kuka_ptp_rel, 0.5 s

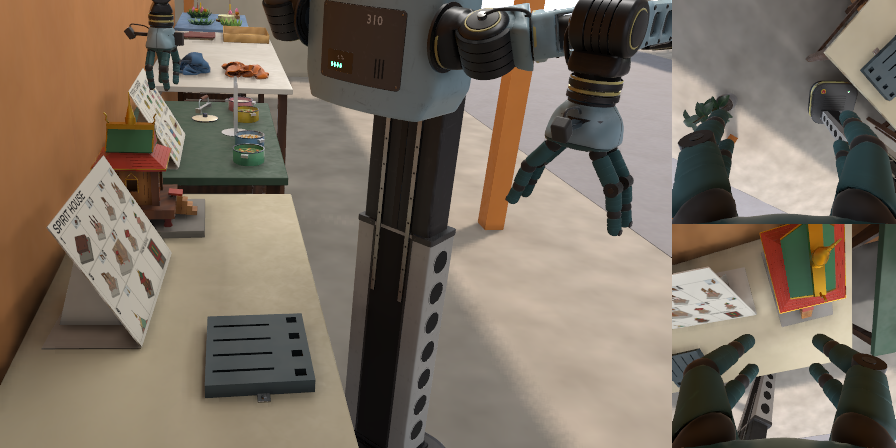R joints 63 141 -82 111 106 -74 112, 138 -605 1162, 0 0 -100, -79 -61 0, 59, tips 19 -38 131, 19 37 131, -19 37 131, -19 -37 131. L joints 56 116 -53 114 -75 89 -87, 303 504 1216, 0 0 -100, 0 -100 0, 112, tips 19 66 131, 19 -66 131, -19 -66 131, -19 66 131. Torso joints 876. Base. Camera 1070 760 1500, -70 -58 -40, -66 75 6

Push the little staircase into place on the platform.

R: PTP_REL {A1 2.43, A2 4.40, A3 -8.99, A4 8.46, A5 -5.60, A6 6.56, A7 -33.36}
R: GRIP(60.2)
L: PTP_REL {A1 -0.03, A2 -0.04, A3 -0.03, A4 0.01, A5 -0.04, A6 -0.05, A7 0.04}
